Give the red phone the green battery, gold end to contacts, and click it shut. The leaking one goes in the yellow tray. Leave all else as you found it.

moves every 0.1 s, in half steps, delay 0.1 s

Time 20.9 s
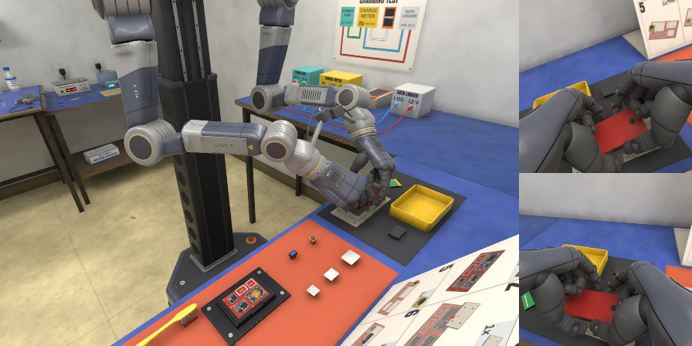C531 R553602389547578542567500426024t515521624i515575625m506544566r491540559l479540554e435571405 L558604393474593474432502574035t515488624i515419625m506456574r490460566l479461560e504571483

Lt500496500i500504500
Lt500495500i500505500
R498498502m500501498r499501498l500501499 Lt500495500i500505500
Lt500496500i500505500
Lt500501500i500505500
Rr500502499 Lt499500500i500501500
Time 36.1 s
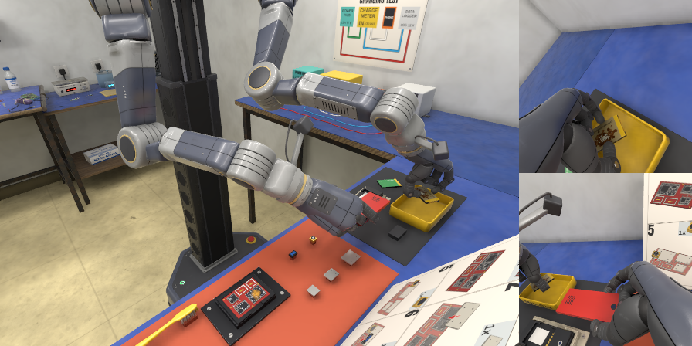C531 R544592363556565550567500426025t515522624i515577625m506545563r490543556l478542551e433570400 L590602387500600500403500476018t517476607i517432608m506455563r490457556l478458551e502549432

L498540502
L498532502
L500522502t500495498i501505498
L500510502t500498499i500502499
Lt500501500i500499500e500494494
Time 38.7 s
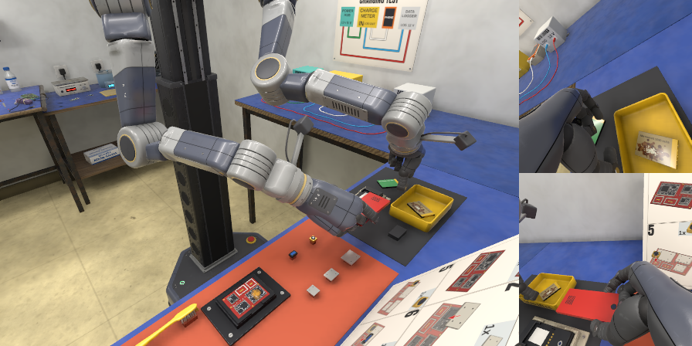C531 R544592363556565550567500426025t515522624i515577625m506545563r490543556l478542551e433570400 L585602403501600500449500414026t516482607i516424608m506457574r490460566l479461560e507543427

L485504553500426502500
L488502545500438500500
L492500531500460500500
L495500516500482500500
L498500506500494500500
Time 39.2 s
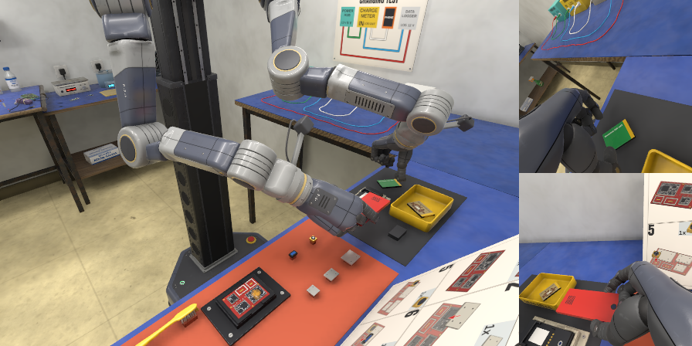C531 R544592363556565550567500426025t515522624i515577625m506545563r490543556l478542551e433570400 L582603416501600500508500400026t516482607i516424608m506457574r490460566l479461560e515539424

hold
hold
L500524500500500502500
L500548500
L500546502
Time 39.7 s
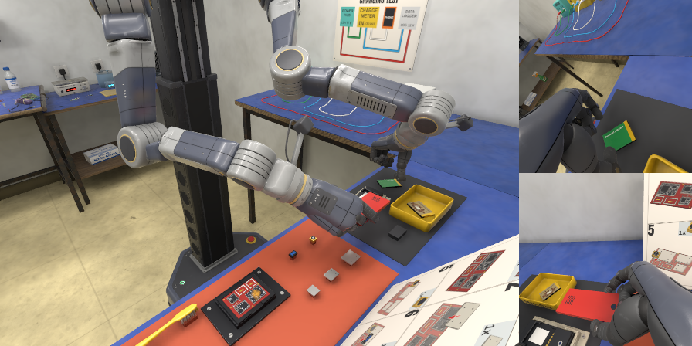C531 R544592363556565550567500426025t515522624i515577625m506545563r490543556l478542551e433570400 L582605416500600500511500401026t516482607i516424608m506457574r490460566l479461560e516540424

L500528502
L498512500
hold
hold
Lt501496500i501504500
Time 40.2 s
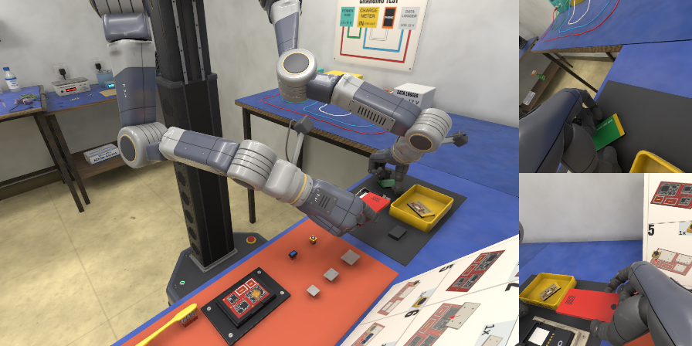C531 R544592363556565550567500426025t515522624i515577625m506545563r490543556l478542551e433570400 L582613416500600500511500401026t516482607i516424608m506457574r490460566l479461560e519541425

Lt501489500i501511500
Lt500498499i500502499r500500499l500500499
Lt500501500i500502500r500499500
Lt499504500i500502500
Lt500500499i501506499m500500498r500500499l501500499
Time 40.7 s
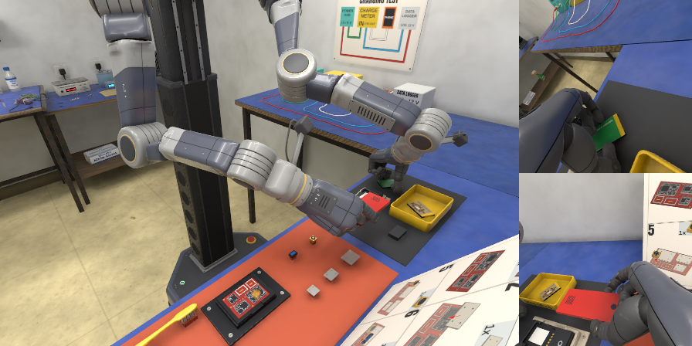C531 R544592363556565550567500426025t515522624i515577625m506545563r490543556l478542551e433570400 L582613416500600500511500401019t517477606i517429607m506457574r490460566l478461559e519541425

Lt500497500i500503500m500500501r500501500l501500501
Lt501495500i500503500m500500501
Lt500499500i500501500m500500501l500500501
Lt501497499i501504499m500500498r500499498l500499498
Lt500495498i501506497m500500497r500500497l500500497
Li501507497m500500497r500500497l501500497
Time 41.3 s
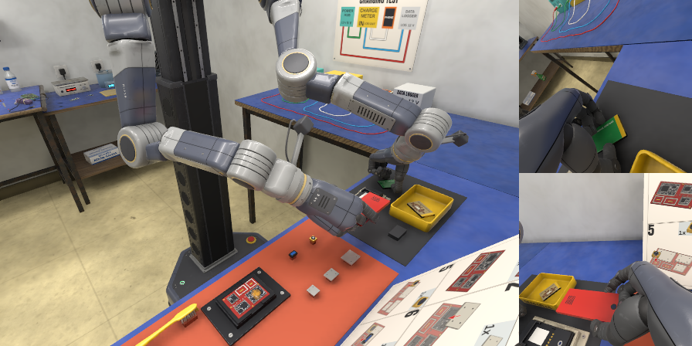C531 R544592363556565550567500426025t515522624i515577625m506545563r490543556l478542551e433570400 L582612416500600500511500401017t517477607i517433608m506457573r490460565l479461558e519541425

Lt500495498m500500497r500500497l501500497
Li501507497m500500497r500500497
Lm500500497r500500497l500500498
Lm500500497r500500497l500500498
hold
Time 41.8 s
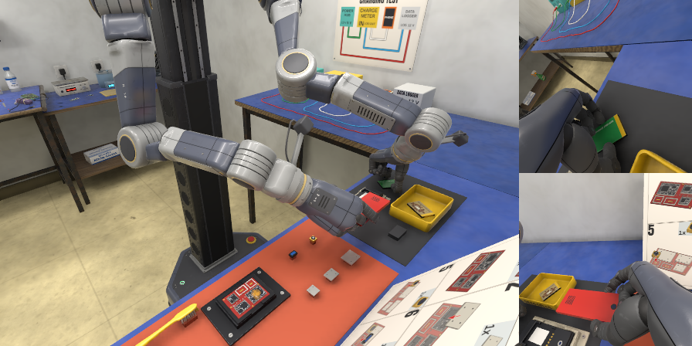C531 R544592363556565550567500426025t515522624i515577625m506545563r490543556l478542551e433570400 L582612416500600500511500401017t517477607i517432608m506457568r490460560l479461554e519541425

L500500504m500500497r500499498l500499498
L500496504
L500490504m500500497r499499498
L498484502
L498478500m500499498r500499499l500499499e496488492
L498462500500504500500e489486489
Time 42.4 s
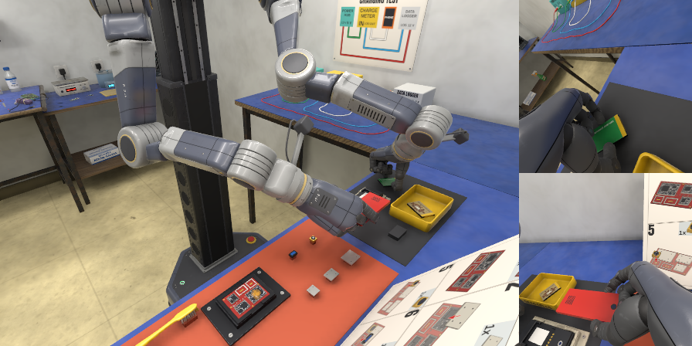C531 R544592363556565550567500426025t515522624i515577625m506545563r490543556l478542551e433570400 L582611416500600500511500401017t517477607i517432608m506457564r490459557l479460552e518541425

L496448498500512500500
L490458493500540500500m500499500r499499499l500499499
L481478485500568500500
L477492483500580500500e422536534
L477496483500580500500
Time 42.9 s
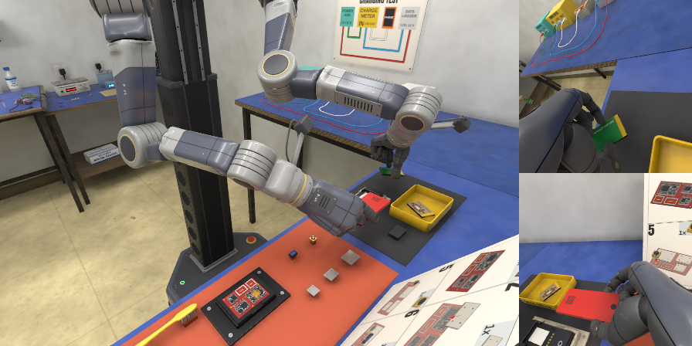C531 R544592363556565551567500426025t515522624i515577625m506545563r490543556l478542551e433570400 L580602414500600500482500402018t517477607i517432608m506455563r490458556l478458551e507543426

L479498483500582500500
L479500483500582500500
L479500481500582500500
L479498481500582500500e466540570
L479498483500582500500e476536571
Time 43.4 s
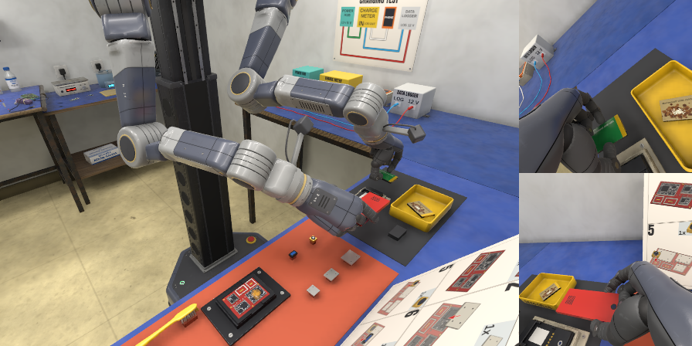C531 R544592363556565551567500426025t515522624i515577625m506545563r490543556l478542551e433570400 L574601409500600500423500436018t517477607i517432608m506455563r490458556l478458551e490555443

L479498483500582500500
L479500481500582502500
L479500481500582502500
L479498481498582500500
L477498481498580500500
